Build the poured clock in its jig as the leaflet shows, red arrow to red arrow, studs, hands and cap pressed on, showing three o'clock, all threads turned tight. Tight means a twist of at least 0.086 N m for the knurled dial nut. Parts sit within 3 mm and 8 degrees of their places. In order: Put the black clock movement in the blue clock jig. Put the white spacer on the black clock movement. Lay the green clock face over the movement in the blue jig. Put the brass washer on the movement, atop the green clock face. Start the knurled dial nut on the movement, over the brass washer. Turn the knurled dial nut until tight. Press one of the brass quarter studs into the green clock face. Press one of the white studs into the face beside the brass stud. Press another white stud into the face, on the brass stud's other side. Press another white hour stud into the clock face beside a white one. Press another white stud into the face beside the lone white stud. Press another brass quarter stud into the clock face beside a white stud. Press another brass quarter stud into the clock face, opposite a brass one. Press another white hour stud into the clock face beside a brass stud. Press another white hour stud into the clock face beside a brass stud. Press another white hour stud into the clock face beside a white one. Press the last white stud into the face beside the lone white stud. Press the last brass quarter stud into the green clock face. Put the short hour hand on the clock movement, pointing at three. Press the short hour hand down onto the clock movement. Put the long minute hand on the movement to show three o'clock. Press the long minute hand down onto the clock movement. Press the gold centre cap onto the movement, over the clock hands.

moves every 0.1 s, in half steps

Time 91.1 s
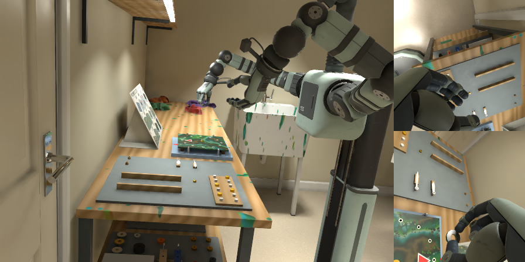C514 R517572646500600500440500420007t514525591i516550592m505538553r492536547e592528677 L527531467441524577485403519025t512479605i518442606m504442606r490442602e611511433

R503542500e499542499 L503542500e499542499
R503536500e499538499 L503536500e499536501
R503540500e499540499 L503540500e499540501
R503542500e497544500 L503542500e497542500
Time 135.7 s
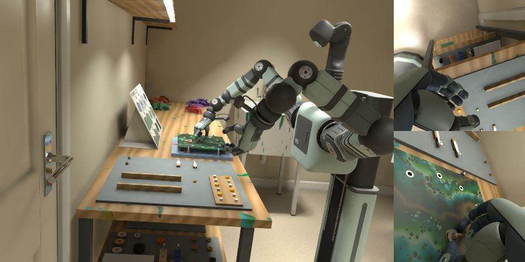C514 R519616651500600500436500423013t514522590i514558592m505537562r492534555e585521656 L527561467440524577485403519025t512479605i518442606m504442606r490442602e611542433

R503500497500388500500
R506500497500388500500i500499499
R506502497501404499500t500504500i501495500
R504502498501430499500t500505500
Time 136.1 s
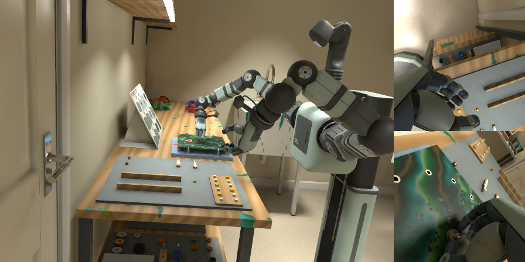C514 R519616651500600500508500400010t514523590i515555592m505537562r492534555e573533656 L527561467440524577485403519025t512479605i518442606m504442606r490442602e611542433

R504500498500460500500i500495500
R504500498500484500500i500495500
Rt500497500i501495500
Rt500500499i500498498
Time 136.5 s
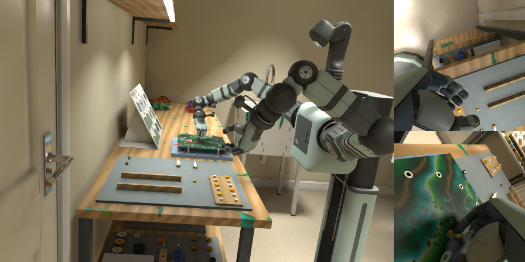C514 R519616651500600500520500402007t514524591i515551593m505537562r492534555e570537655 L527561467440524577485403519025t512479605i518442606m504442606r490442602e611542433

R503500500t500502498i500497497m500500498r500500498
R501500501500516500500i500498498m500500497
R501498501500538500500t501504498i501497499r500500497
R501498501500564500500t501504499i501496499m500500497
